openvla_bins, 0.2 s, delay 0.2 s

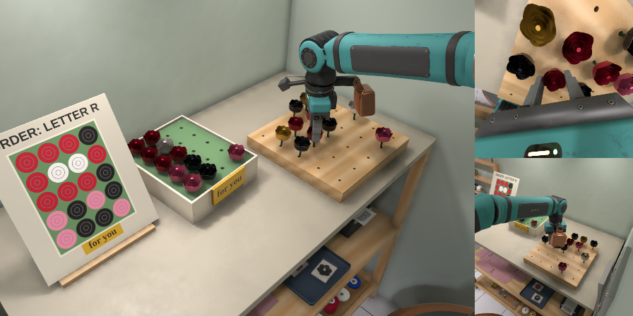R 203 -69 1095, 4 78 62, 2 -63 78, 40. Camera 1515, 1 -78 -63

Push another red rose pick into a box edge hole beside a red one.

128 112 115 128 128 128 85
